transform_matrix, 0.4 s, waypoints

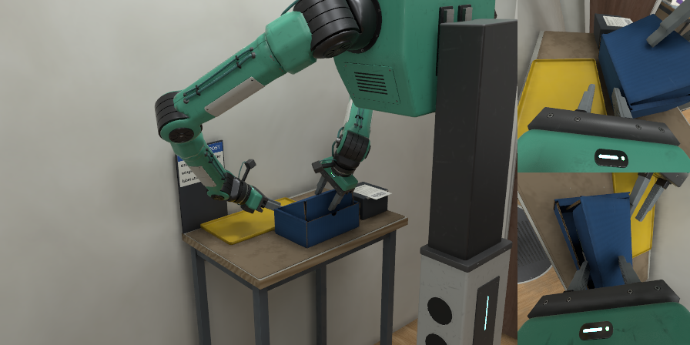R 338 -1 112, 51 1 -86, 86 0 51, 55. L 471 70 65, -26 -83 -50, -95 30 -1, 34. Base. Camera -746 1044 699, 76 -57 -32, -61 -79 -4
right matrix: -0.006 0.862 0.508 0.338 1.000 0.002 0.008 -0.001 0.006 0.508 -0.862 0.112; gripper: 0.055
left matrix: -0.152 -0.955 -0.255 0.471 -0.473 0.297 -0.830 0.070 0.868 -0.005 -0.496 0.065; gripper: 0.034
base: 0.000 0.000 0.000

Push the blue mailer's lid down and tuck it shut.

right matrix: -0.006 0.942 0.335 0.334 1.000 0.004 0.006 -0.001 0.005 0.335 -0.942 0.112; gripper: 0.066
left matrix: -0.148 -0.956 -0.253 0.474 -0.472 0.293 -0.832 0.080 0.869 -0.004 -0.495 0.071; gripper: 0.028
